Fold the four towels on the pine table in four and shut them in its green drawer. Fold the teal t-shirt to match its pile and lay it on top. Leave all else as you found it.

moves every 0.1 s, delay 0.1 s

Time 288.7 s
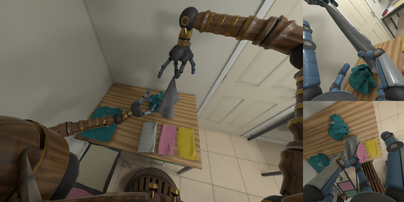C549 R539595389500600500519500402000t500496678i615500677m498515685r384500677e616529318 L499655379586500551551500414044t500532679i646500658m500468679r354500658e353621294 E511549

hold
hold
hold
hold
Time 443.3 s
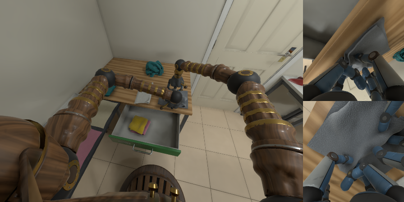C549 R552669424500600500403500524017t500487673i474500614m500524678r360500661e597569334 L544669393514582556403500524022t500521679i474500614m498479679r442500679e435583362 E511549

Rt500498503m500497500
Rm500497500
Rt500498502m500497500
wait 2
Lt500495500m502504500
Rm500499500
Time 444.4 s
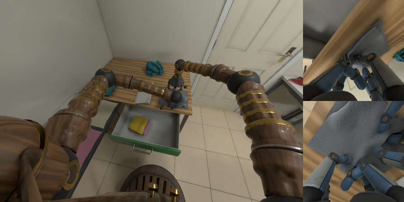C549 R552669425500600500403500524016t500485675i474500614m500521679r360500661e597569334 L544669393514582556403500524014t500515680i474500614m498481681r442500679e435583362 E511549

Lm502505499
Lm503506499
Lm503506498
hold
hold
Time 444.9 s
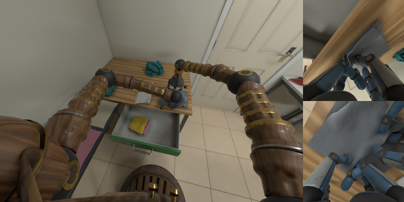C549 R552669425500600500403500524016t500485675i474500614m500521679r360500661e597569334 L544669393514582556403500524011t500514680i474500614m497483681r442500679e435583362 E511549

Lm503505498
Rt500503502m500497500
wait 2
Rt500504500m500497500
Rt500504499
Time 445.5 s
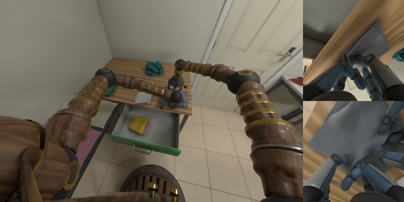C549 R552669425500600500403500524013t500488677i474500614m500521680r360500661e597569335 L544669393514582556403500524011t500514680i474500614m497483681r442500679e435583362 E511549

hold
Rm500497500
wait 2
Rm500497500
hold
Rm500497500
Rm500496499
Rm500495499
Lt500486492m503509495
Rm500495498
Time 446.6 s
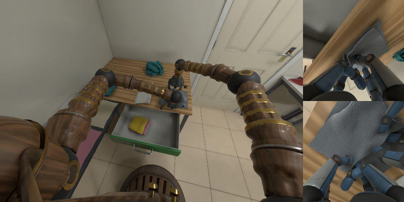C549 R552669425500600500403500524009t500490677i474500614m500519681r360500661e597569335 L544669393514582556403500524011t500514680i474500614m497483681r442500679e435583362 E511549

Rm500494498 Lt500487493
hold
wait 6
Rt500510494m500492496
hold
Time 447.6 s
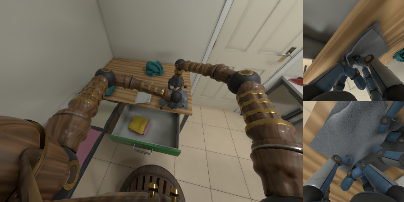C549 R552669425500600500403500524007t500491676i474500614m500518681r360500661e597569335 L544669393514582556403500524008t500510679i474500614m497483681r442500679e435583362 E511549

Rt500510494
Rt500509495
Rt500509495
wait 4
R501500498m500492496e495499501 L500498499
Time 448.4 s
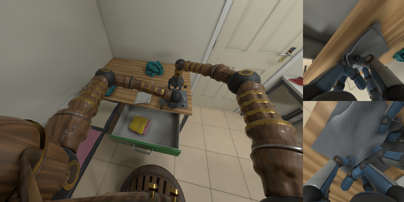C549 R552669425500600500403500524004t500495675i474500614m500518681r360500661e597569334 L544669393514582556403500524008t500510679i474500614m497483680r442500679e435583362 E511549

R501495498 L500493499
R501489498 L500487499
R500482498m499492497 L500482499
R499478499m499492496 L500479499
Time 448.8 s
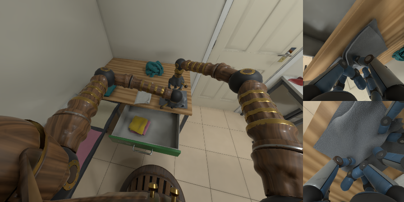C549 R552665424500600500403500524003t500496674i474500614m501519681r360500661e598566333 L544665393514582555403500524008t500510678i474500614m497483681r442500679e434581362 E511549

R499478499 L500479499t500490494
R499478499m499492496e497490501 L499478499e500487502
R500476499e497489501 L499476499e500485502
R500474499e497490500 L500474499e499486501
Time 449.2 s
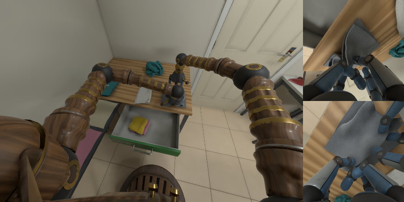C549 R552655424500600500403500524003t500497674i474500614m501519681r360500661e599559333 L544655393514582555403500524008t500510678i474500614m497482681r442500679e433574363 E511549

R500472499e497489500 L500473500e499485501
R500472499e497491500 L500473500
R500472498e497490500 L500472500m503509496
R499472498e496489500 L500472499
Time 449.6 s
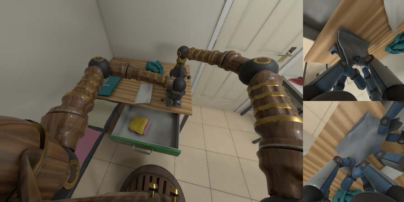C549 R552643424500600500403500524003t500497674i474500614m501519681r360500661e600553332 L544643393514582555403500524008t500509678i474500614m497482681r442500679e432567363 E511549

R499472499e494489501 L500472499
R499472499 L500472499
R499473499 L499473499
R500478499 L499478499
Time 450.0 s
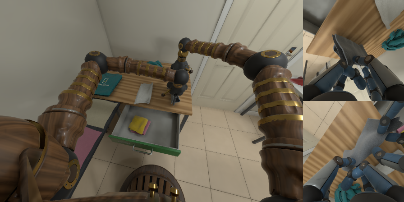C549 R552631424500600500403500524003t500497674i474500614m501519681r360500661e600547331 L544631393514582555403500524008t500509678i474500614m497482681r442500679e431560363 E511549

R500484499 L500484500
R500492498 L500492500
hold
R499499499 L500499499
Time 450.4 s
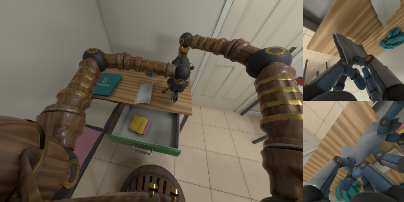C549 R552627424500600500403500524003t500497674i474500614m501519681r360500661e600545331 L544627393514582555403500524008t500509678i474500614m497482681r442500679e431558363 E511549

hold
hold
hold
hold
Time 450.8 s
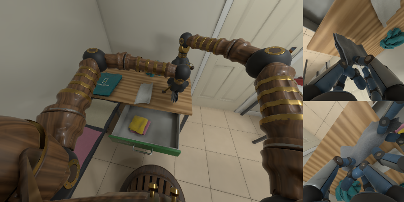C549 R552627424500600500403500524003t500497674i474500614m501519681r360500661e600545331 L544627393514582555403500524008t500509678i474500614m497482681r442500679e431558363 E511549

hold
hold
hold
hold
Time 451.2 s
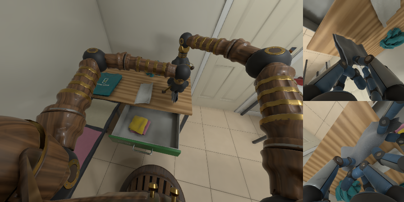C549 R552627424500600500403500524003t500497674i474500614m501519681r360500661e600545331 L544627393514582555403500524008t500509678i474500614m497482681r442500679e431558363 E511549

hold
hold
hold
hold
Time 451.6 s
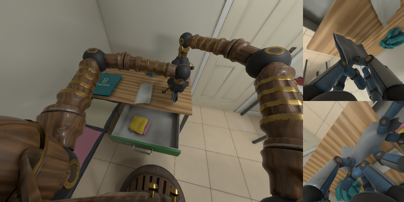C549 R552627424500600500403500524003t500497674i474500614m501519681r360500661e600545331 L544627393514582555403500524008t500509678i474500614m497482681r442500679e431558363 E511549

hold
hold
hold
hold
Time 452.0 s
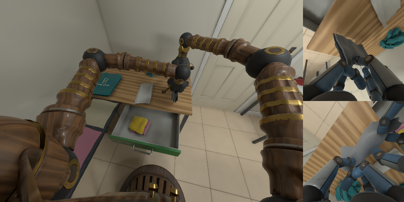C549 R552627424500600500403500524003t500497674i474500614m501519681r360500661e600545331 L544627393514582555403500524008t500509678i474500614m497482681r442500679e431558363 E511549

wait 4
Rr501500500
Rr507500505
Rr507500505
Rr507500505
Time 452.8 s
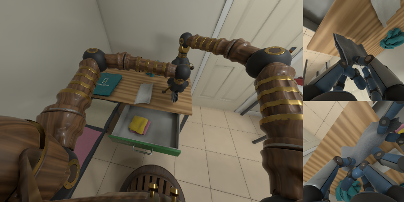C549 R552627424500600500403500524003t500497674i474500614m501519681r363500663e600545331 L544627393514582555403500524008t500509678i474500614m497482681r442500679e431558363 E511549

Rr507500505
Rr507500505
Rr508500504
Rr508500504
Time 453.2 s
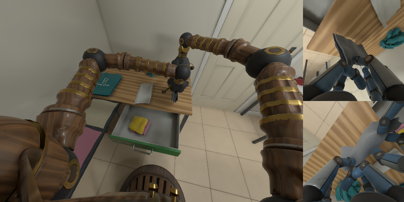C549 R552627424500600500403500524003t500497674i474500614m501519681r372500669e600545331 L544627393514582555403500524008t500509678i474500614m497482681r442500679e431558363 E511549

Rr508500504
Rr508500504
Rr508500504
Rr508500503
